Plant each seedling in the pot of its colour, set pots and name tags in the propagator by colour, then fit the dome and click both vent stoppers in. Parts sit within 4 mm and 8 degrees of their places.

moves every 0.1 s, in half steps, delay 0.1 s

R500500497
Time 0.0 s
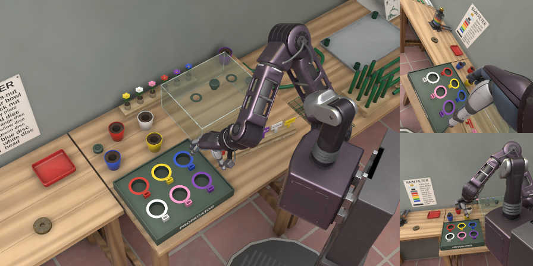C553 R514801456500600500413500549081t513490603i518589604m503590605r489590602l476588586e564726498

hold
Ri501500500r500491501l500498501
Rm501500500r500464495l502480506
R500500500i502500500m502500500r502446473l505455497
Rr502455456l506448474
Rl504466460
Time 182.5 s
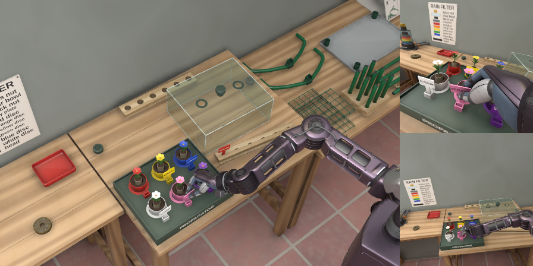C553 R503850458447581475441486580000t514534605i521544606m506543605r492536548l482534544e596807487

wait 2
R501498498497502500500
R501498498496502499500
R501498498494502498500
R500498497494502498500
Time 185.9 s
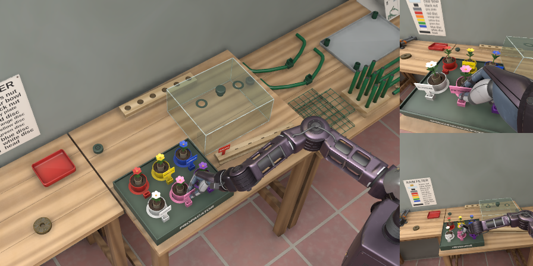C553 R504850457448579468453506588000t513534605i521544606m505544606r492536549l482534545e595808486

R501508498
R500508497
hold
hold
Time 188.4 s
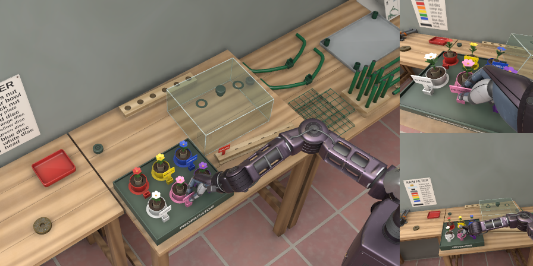C553 R503855457454582467450507586000t513532605i520545606m505545605r492536549l482534545e594810485

Rt500491500i500509500m500509500r500500502l500499502
Rt500494500i500507500m500507500l500499503
Ri500504500m500504500r500498503l500499503
Rr500499504l500500503
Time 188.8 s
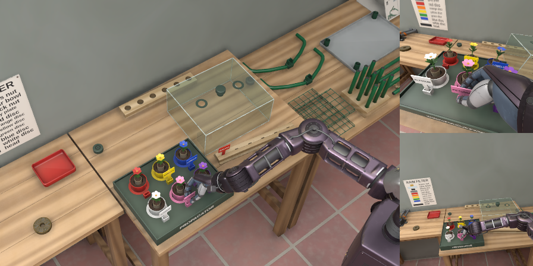C553 R503855457454582467450507587015t513525605i520553605m505553605r492535551l482533547e594810485

Rr500498503
R501496498r500500502
R503478500r500500502l500500501
R504456501
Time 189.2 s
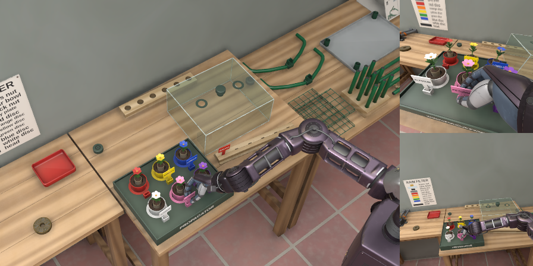C553 R503854457454582467450507586015t513525605i520553606m505553605r492534555l482533549e594809485

R504428501e509450502
R508414506e510446503
R518416522503502500500
R533434546504502501500
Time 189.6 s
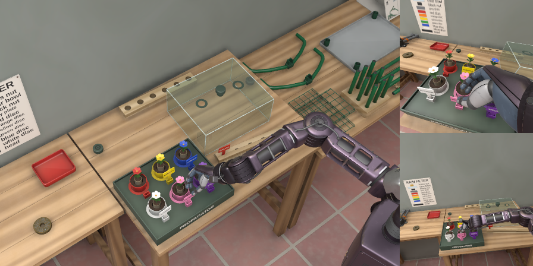C553 R505839459454582467451507587015t513525605i520553606m505553605r492534556l482533550e596800486

R554464577508504503500
R569488601508506506500
R577510613509508507500
R579522614509508507500
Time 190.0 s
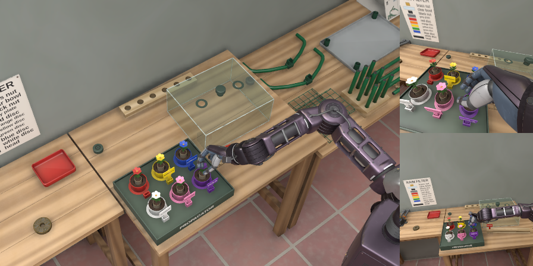C553 R517835477450582473454501589015t513525605i520553606m505553605r492534556l482533550e611799498

R577532613509508505500
R576534611509508505500
R573536605509506505500e590522537
R565534593509506505500
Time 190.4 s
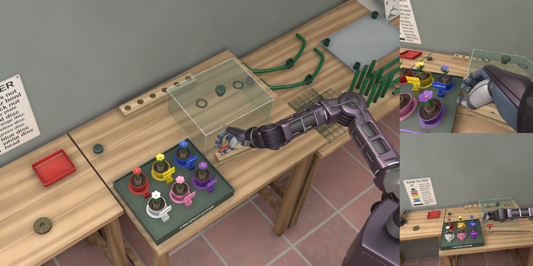C553 R531842499446582481458494591015t513525605i520553606m505553605r492534556l482533550e629804508

R549530568508504503500
R530526543
R514518518502502501500
R505508506
